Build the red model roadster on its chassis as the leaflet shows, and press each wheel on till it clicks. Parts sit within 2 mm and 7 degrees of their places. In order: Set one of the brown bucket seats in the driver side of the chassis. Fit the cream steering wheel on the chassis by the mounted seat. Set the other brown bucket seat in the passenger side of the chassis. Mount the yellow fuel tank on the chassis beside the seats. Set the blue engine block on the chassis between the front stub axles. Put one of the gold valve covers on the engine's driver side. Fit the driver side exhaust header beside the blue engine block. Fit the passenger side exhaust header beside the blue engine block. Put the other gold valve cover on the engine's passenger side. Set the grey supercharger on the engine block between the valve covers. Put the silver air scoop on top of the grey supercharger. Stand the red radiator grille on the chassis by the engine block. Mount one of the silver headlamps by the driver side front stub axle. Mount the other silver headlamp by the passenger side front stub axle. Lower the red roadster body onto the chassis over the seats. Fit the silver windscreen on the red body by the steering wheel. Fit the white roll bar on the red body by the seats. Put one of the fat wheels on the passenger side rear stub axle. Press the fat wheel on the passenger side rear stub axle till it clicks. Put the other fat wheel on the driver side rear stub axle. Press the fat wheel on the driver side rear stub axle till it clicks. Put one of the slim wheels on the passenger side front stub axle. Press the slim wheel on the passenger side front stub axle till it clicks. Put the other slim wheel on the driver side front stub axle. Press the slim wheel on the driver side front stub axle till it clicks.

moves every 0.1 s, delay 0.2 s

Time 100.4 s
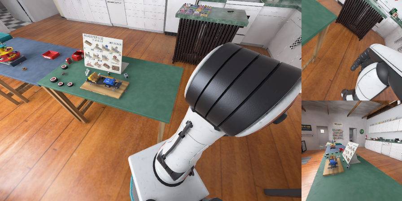C552 R596657363499600500538500592041t521523677i521609678m509562605r486557593l470556585e526531278

B480460510
B482464509
B484467507
B486471506
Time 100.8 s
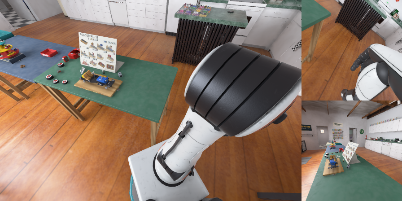C552 R597657363499600500538500592041t521523677i521609678m509562605r486557593l470556585e524531278

B488475506
B490479505
B491483504
B493487503
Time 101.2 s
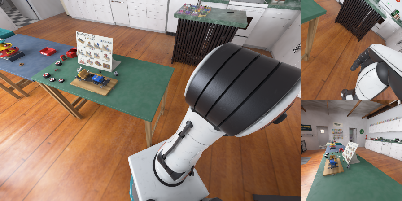C552 R597657363499600500538500592041t521523677i521609678m509562605r486557593l470556585e525531278

B495491502
B498495501
hold
B501496502
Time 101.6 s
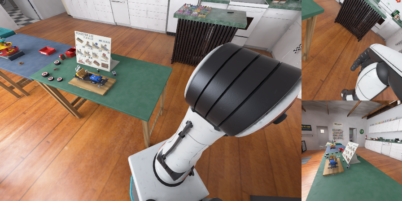C552 R596657363499600500538500592041t521523677i521609678m509562605r486557593l470556585e526531278

B502491505
B503486508
B503481510
B504477513
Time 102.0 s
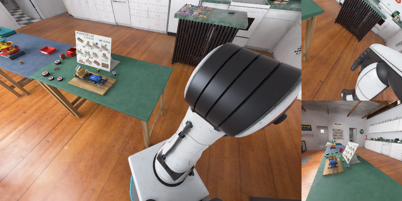C552 R597657363500600500538500592041t521523677i521609678m509562605r486557593l470556585e526531278

B506472516
B507468518
B508463520
B508459522
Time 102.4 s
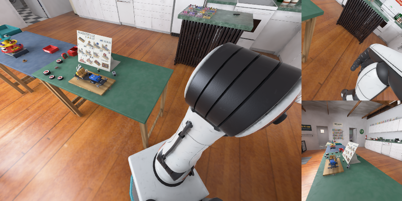C552 R597657363500600500538500592041t521523677i521609678m509562605r486557593l470556585e526531278

B509455525
B510452527
B511448529
B512445530
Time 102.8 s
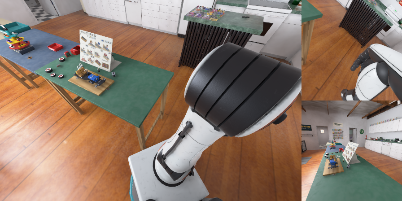C552 R597657363500600500538500592041t521523677i521609678m509562605r486557593l470556585e524531276

B513441532
B514439534
B514437535
B515435536
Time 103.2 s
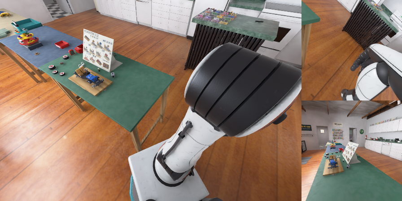C552 R597657363500600500538500592041t521523677i521609678m509562605r486557593l470556585e523531276

B515432538
B516430539
B516430539
B516429539
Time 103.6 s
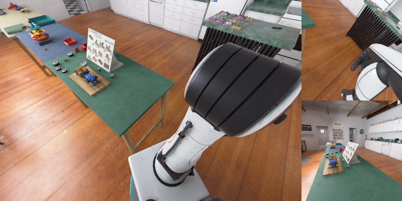C552 R597657363500600500538500592041t521523677i521609678m509562605r486557593l470556585e526531278

B516428540
B516427540
B517428540
B517429540
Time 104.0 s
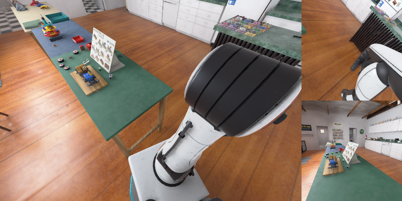C552 R596657363499600500538500592041t521523677i521609678m509562605r486557593l470556585e523531275

B516428540
B515429539
B515431538
B516433538
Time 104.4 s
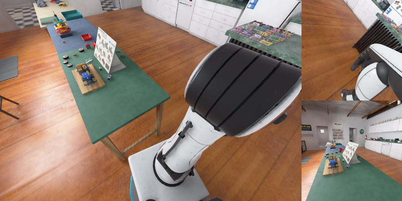C552 R596657363499600500538500592041t521523677i521609678m509562605r486557593l470556585e526531278

B515434537
B514436535
B513439534
B513442532
